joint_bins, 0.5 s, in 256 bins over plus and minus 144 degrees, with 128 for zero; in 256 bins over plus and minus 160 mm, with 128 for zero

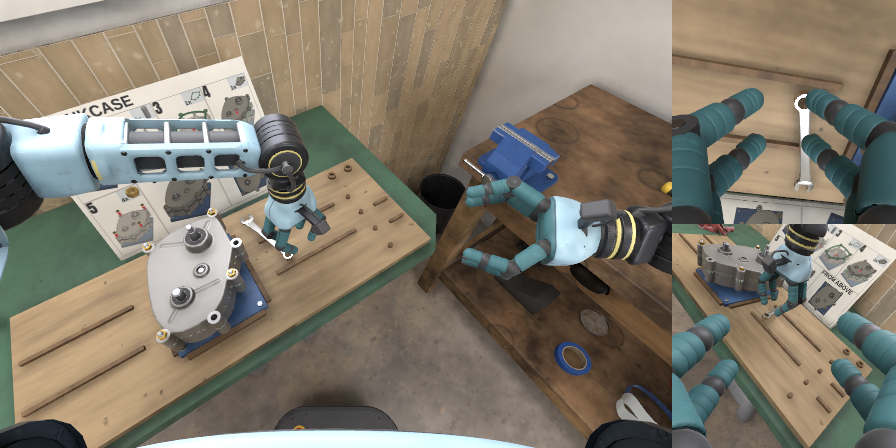R joints 40 104 -64 130 -3 42 140, 365 -191 253, 26 93 -27, 93 -16 34, 70, tips 18 -43 129, 19 43 130, -19 43 129, -19 -43 130. L joints 90 29 -105 100 -92 76 -156, 447 75 101, 0 0 -100, -68 74 0, 27, tips 18 22 131, 19 -21 131, -19 -21 131, -19 21 131. Torso joints 786. Base. Head 0 55. Camera 125 -1 605, 57 0 -82, 0 -100 0

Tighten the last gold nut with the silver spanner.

128 128 128 128 128 128 128 159 128 128 128 128 128 128 128 128 128 128 128 128 125 130 126 130 124 125 132 65 128 128 128 128 128 128 128 128 128 128 128 128 128 128 128 128 128 128
